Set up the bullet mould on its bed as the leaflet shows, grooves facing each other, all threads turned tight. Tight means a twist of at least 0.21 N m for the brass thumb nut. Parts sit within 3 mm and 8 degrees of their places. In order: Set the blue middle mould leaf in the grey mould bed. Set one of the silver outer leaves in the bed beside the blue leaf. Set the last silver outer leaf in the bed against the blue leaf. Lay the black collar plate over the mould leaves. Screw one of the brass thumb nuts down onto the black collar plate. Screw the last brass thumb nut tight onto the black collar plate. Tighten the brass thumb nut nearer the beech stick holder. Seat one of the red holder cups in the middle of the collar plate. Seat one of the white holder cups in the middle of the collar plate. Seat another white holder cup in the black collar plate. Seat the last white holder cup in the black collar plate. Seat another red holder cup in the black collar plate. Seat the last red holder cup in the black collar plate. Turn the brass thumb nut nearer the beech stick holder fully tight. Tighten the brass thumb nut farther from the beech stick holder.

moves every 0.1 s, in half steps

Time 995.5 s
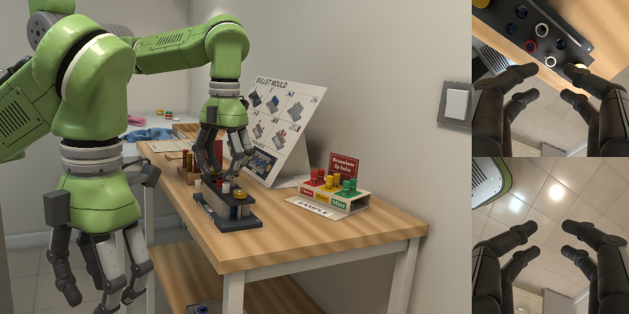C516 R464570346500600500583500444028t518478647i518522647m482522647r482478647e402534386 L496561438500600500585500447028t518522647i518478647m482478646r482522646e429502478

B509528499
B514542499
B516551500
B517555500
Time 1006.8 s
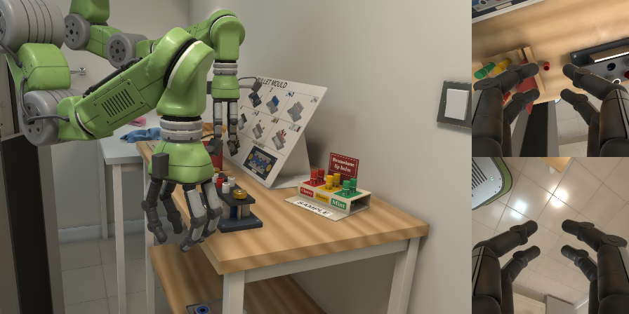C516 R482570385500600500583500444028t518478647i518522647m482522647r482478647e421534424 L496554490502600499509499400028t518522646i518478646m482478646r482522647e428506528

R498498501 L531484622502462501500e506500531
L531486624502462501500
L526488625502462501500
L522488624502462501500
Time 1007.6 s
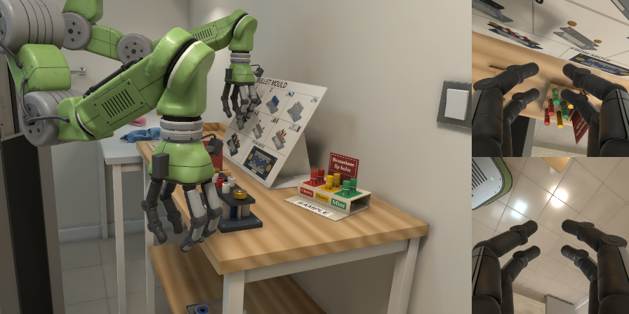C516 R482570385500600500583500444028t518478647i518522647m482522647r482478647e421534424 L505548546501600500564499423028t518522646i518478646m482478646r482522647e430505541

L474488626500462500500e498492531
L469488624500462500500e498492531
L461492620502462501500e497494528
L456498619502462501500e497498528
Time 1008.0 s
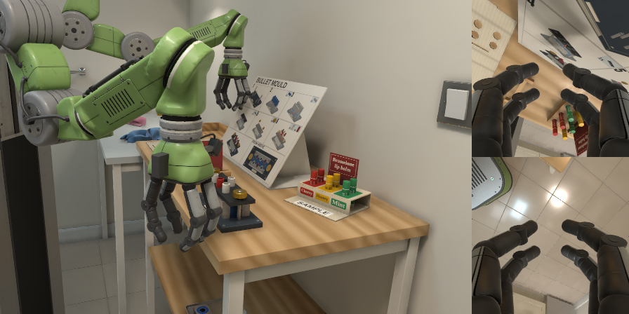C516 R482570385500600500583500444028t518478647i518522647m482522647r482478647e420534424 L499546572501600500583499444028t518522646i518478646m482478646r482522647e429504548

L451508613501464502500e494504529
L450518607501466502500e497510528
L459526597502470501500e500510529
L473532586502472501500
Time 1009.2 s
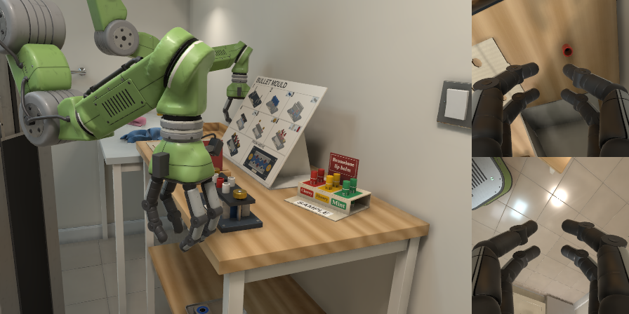C516 R482570385500600500583500444028t518478647i518522647m482522647r482478647e421534424 L508569619499600499600501503028t518522646i518478646m482478646r482522647e448508572

L534536511503488497500
L516526502
L505514497501498498500
hold
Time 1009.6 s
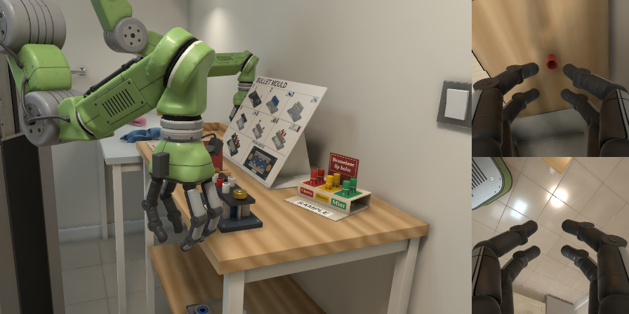C516 R482570385500600500583500444028t518478647i518522647m482522647r482478647e420534424 L513576621499600499600501509028t518522646i518478646m482478646r482522647e452508575

hold
L499500498
hold
hold
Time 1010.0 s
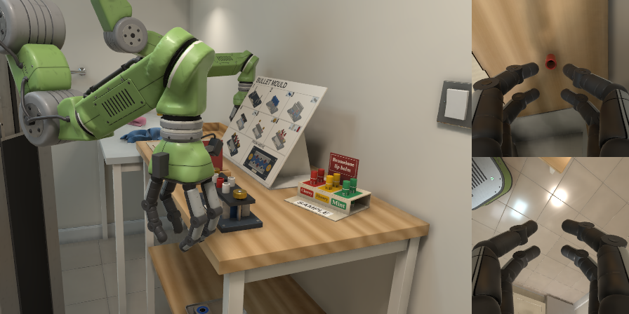C516 R482570385500600500583500444028t518478647i518522647m482522647r482478647e420534424 L514576621500600500600500509028t518522646i518478646m482478646r482522647e452508574

L499498498
L497498495
hold
hold
hold
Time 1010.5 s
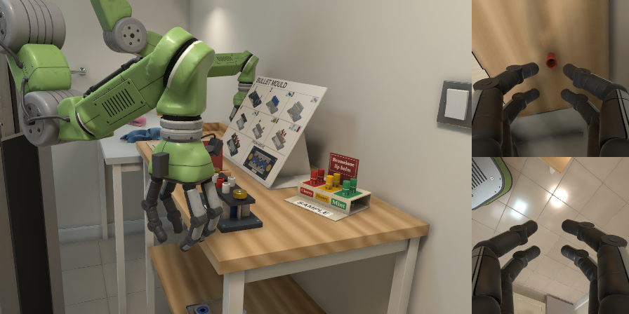C516 R482570385500600500583500444028t518478647i518522647m482522647r482478647e420534424 L513576621500600500600500509028t518522646i518478646m482478646r482522647e452508574

L498508499
L498518499
L498522499
L498520499t500498500i500502500m500502500r500497500
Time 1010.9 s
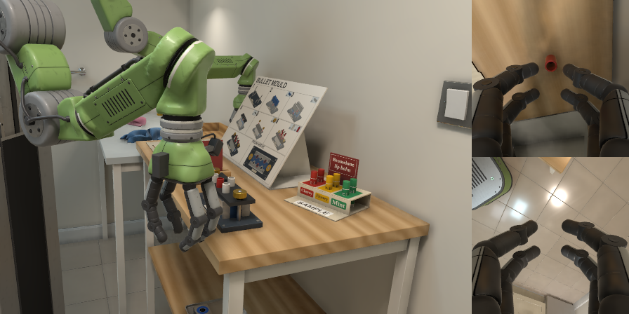C516 R482570385500600500583500444028t518478647i518522647m482522647r482478647e420534424 L514579621500600500600500509028t518522646i518478646m482478646r482522647e452509574

L498516499t500492500i500508500m500508500r500491500
L498512499t500498500i500502500m500502500r500498499
L498506499t500495498i500508497m500508497r500491497
Lt500497500i500503500m500503500r500496500
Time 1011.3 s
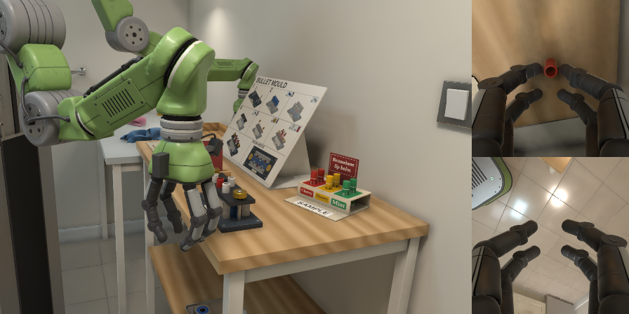C516 R482570385500600500583500444028t518478647i518522647m482522647r482478647e420534424 L514583621500600499600500509019t518517646i518483646m482483646r482517646e453510575

Li500503501m500503501r500497501
Lt500500501i500498501r500498501
Lt500503500i500497500m500504500r500497500
Lt500496499i500507498m500506498r500494498
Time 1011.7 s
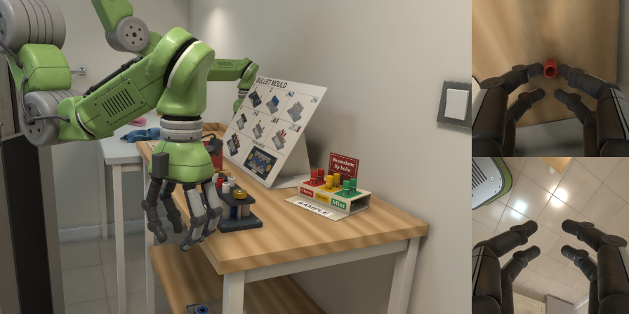C516 R482570385500600500583500444028t518478647i518522647m482522647r482478647e420534424 L514582621500600500600500509015t518515647i518484647m482486647r482513646e453510575

L496496499t500489496i500515494m500513494r500487494
L493482496t500485494i500521491m500517491r500482491
L485464494i500519492m500513493r500486493
L459446483t500487495m500512495
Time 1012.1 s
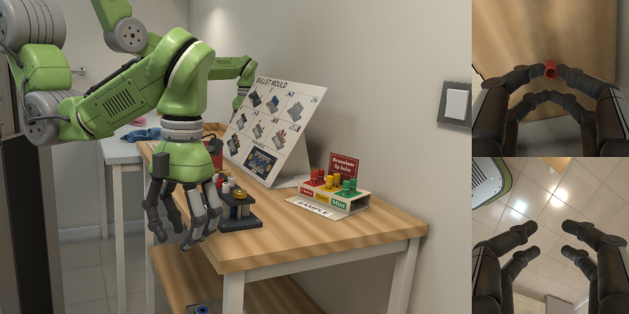C516 R482570385500600500583500444028t518478647i518522647m482522647r482478647e420534424 L513579620500600500600500509010t518513646i518487645m482494643r482505643e451510574

L433434472
L417432463500498500500
L414436458500496500500
L426446451499494502500
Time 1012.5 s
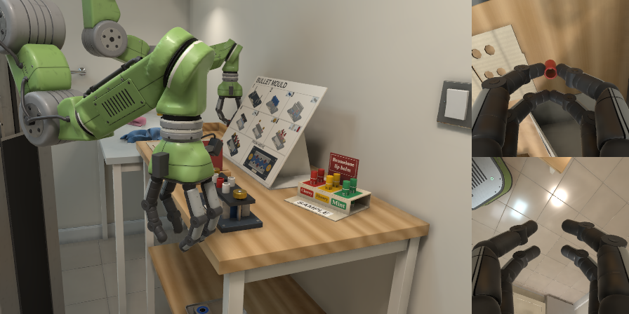C516 R482570385500600500583500444028t518478647i518522647m482522647r482478647e420534424 L497565613502600501599498511010t518513646i518487646m482494644r482505643e437513564

L445452444499492504500
L470456434499490504500
L492456423499488502500
L514458417499486502500
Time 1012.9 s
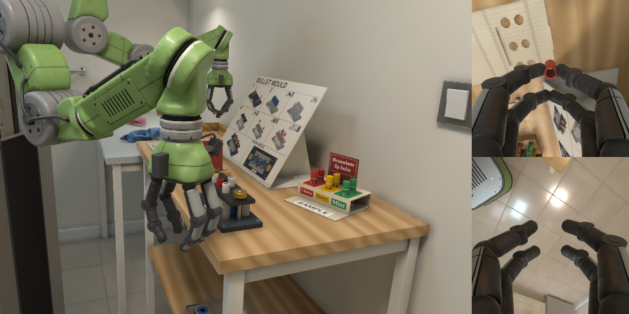C516 R482570385500600500583500444028t518478647i518522647m482522647r482478647e421534424 L489555599501600502598499518010t518513646i518487646m482494644r482505643e428512555

L528460412499484502500
L539470401499480502500
L546482390499476502500e514482473
L544496381501472502500e515486469
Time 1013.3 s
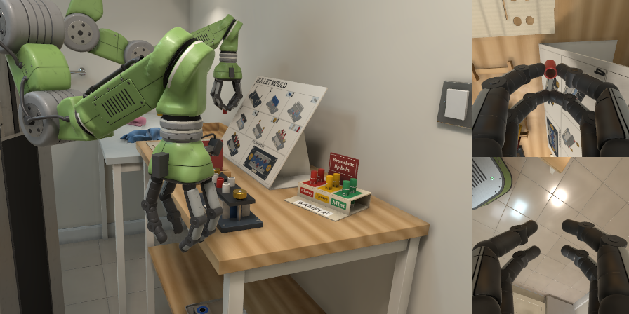C516 R482570385500600500583500444028t518478647i518522647m482522647r482478647e421534424 L498549578499600503595500532010t518513646i518487646m482494644r482505643e429509549

L539506378502472501500e515494469
L534510374500470500500e515502469
L526510372500470500500e517504469
L516512372500470500500e515502467
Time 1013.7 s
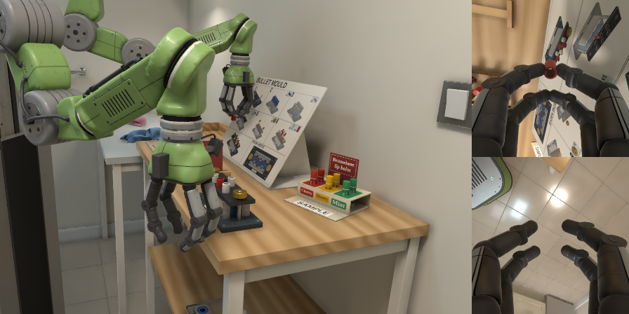C516 R482570385500600500583500444028t518478647i518522647m482522647r482478647e420534424 L504550555498600504587500550010t518513646i518487646m482494644r482505643e432508542

L510512372500468500500e516502465
L506512371499468502500e520498464
L504512371499468502500
L504512371499468502500
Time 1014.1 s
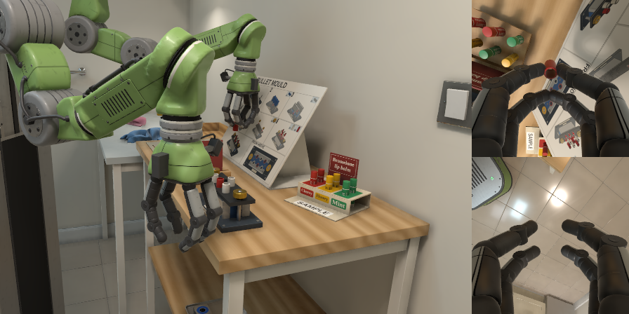C516 R482570385500600500583500444028t518478647i518522647m482522647r482478647e420534424 L507553527495600506573500569010t518513646i518487646m482494644r482505643e436508534

L503512372499468502500e533500455
L503512372499470502500
L502512370499470502500
L504512371499470502500
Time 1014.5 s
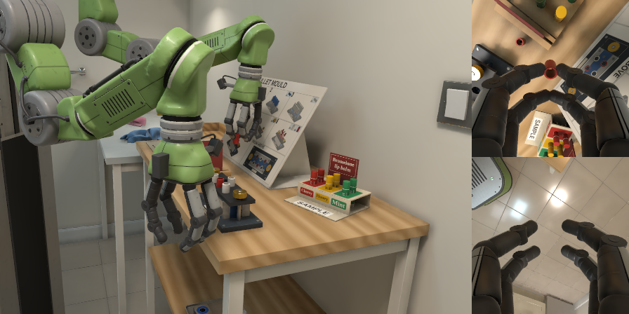C516 R482570385500600500583500444028t518478647i518522647m482522647r482478647e420534424 L507556495492599506553499585010t518513646i518487646m482494644r482505643e443509523

L503510372499472502500
L503510372498476499500
L503512372498478499500
L502512376498478501500
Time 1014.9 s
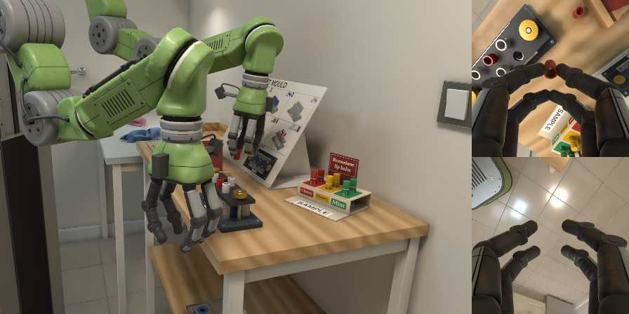C516 R482570385500600500583500444028t518478647i518522647m482522647r482478647e420534424 L508559467489599505536499593010t518513646i518487646m482494644r482505643e452508508

L502514385498482501500
L503518405498486499500
L501522428496490499500
L501526459
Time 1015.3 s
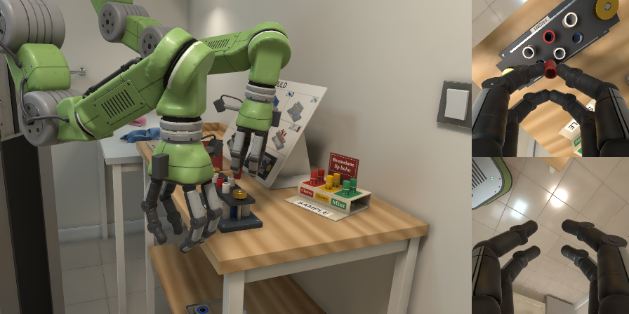C516 R482571384500600500583500444028t518478647i518522647m482522647r482478647e420534424 L508563445487599504525499597010t518513646i518487646m482494644r482505643e458501494

L500524485
L500516500
hold
hold
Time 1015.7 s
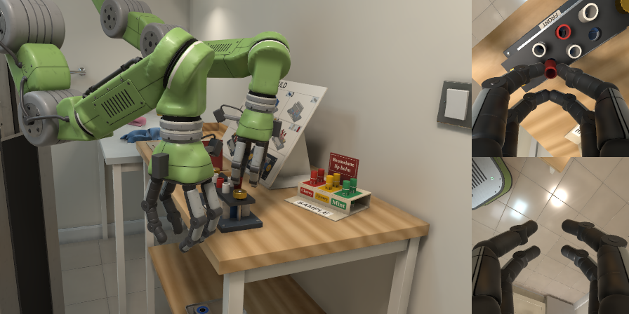C516 R482570385500600500583500444028t518478647i518522647m482522647r482478647e420534424 L509567443488599503525500597010t518513646i518487646m482494644r482505643e458501493

hold
L498498501
hold
L497498503
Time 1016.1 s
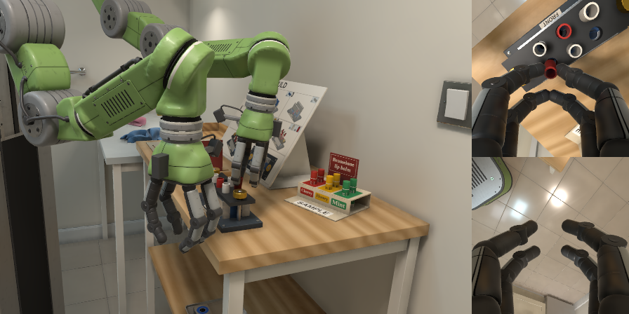C516 R482570384500600500583500444028t518478647i518522647m482522647r482478647e420534424 L509567443488599503525500597010t518513646i518487646m482494644r482505643e458501493

L496502507
L496504507
hold
L499500504
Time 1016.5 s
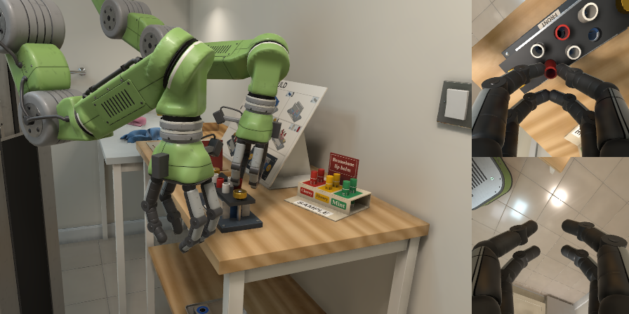C516 R482570385500600500583500444028t518478647i518522647m482522647r482478647e420534424 L509568443488599503525500597010t518513646i518487646m482494644r482505643e458501493

L499500502
L499500502
L499500502
L497500503499498496500
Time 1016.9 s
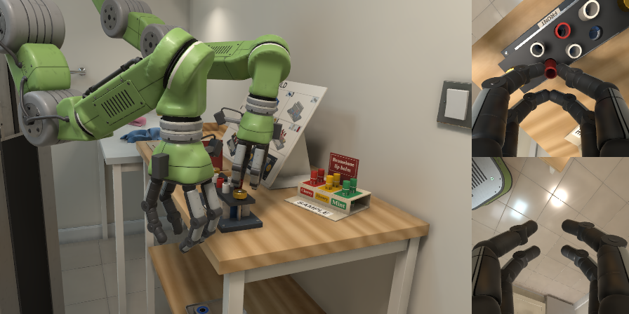C516 R482570384500600500583500444028t518478647i518522647m482522647r482478647e420534424 L509568443488599503524500597010t518513646i518487646m482494644r482505643e459501493

L495500503498498491500
L493500504497500489500
L493498504497500487500
L493498504499500489500
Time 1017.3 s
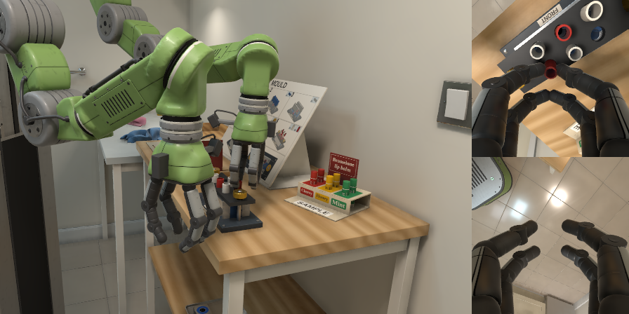C516 R482570385500600500583500444028t518478647i518522647m482522647r482478647e420534424 L508569443496600501524500597010t518513646i518487646m482494644r482505643e454507495

hold
hold
hold
hold
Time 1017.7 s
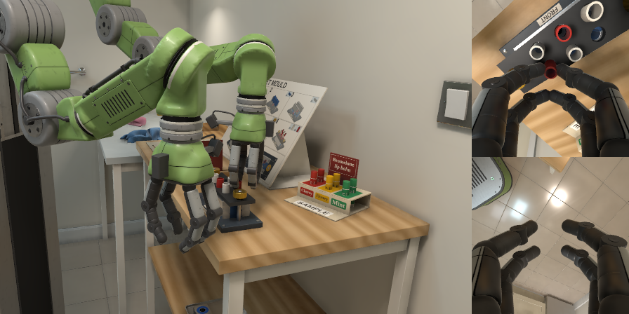C516 R482571384500600500583500444028t518478647i518522647m482522647r482478647e420534424 L508569443498600501524499597010t518513646i518487646m482494644r482505643e453508496

hold
L498498506
hold
L497498505
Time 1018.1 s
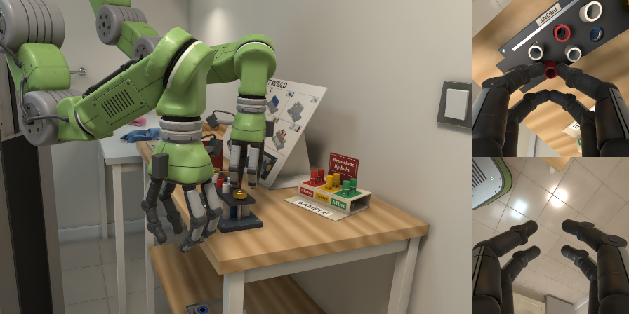C516 R482570385500600500583500444028t518478647i518522647m482522647r482478647e420534424 L508569444498600501524500597010t518513646i518487646m482494644r482505643e453508496

hold
hold
L499500504
L499502504t500490496i500513495m500509496r500491496
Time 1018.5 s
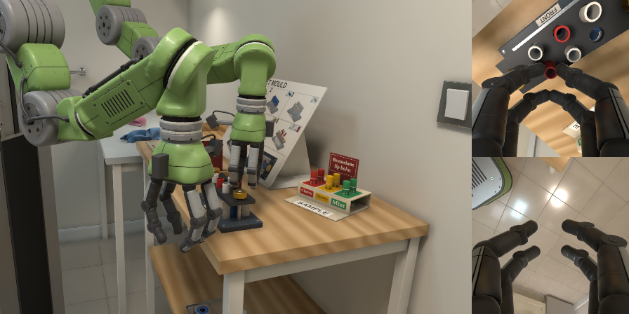C516 R482570384500600500583500444028t518478647i518522647m482522647r482478647e420534424 L508569444498600501524500597010t518513646i518487646m482494644r482505643e453508496

L497502503t500497499i500505499m500503499r500497499
L497502503t500501500i500499500m500499500r500501500
Lt500501500m500499500r500501500
Lt500502500i500499500m500498500r500502500
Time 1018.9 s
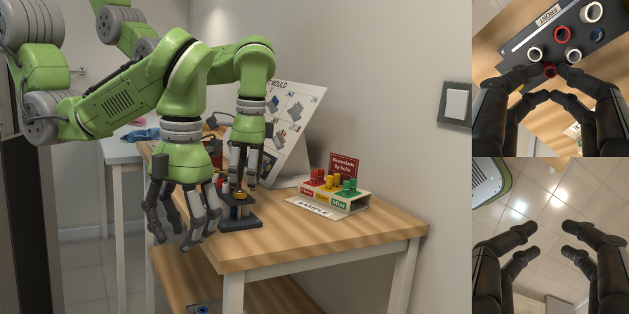C516 R482570385500600500583500444028t518478647i518522647m482522647r482478647e420534424 L508570444498600501524500597014t518514647i518485646m482492644r482507644e453508496

Lt500502500i500498500m500498500r500502500
R499496504500498500500 Lt500504500i500496500m500494501r500507501
R501496513500488500500 L499484502i500495500m500492502r500509502
R503494526500474500500 L498470506t500503500i500497500m500492502r500509502
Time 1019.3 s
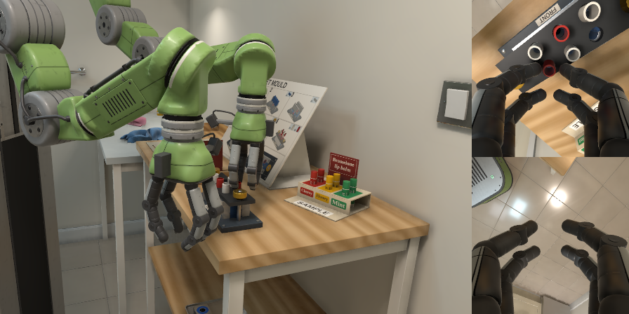C516 R482570386500600500586500449028t518478647i518522647m482522647r482478647e420534424 L508567444498600501524499597021t518518647i518481646m482486645r482514645e453508496

R507490543500452500500 L499458520498496499500i500499500m500494501
R510488561500432500500 L502454540500492500500m500496501r500504501
R514486572498418499500 L505452572500484500500
R514486578500410500500 L507454597500478500500
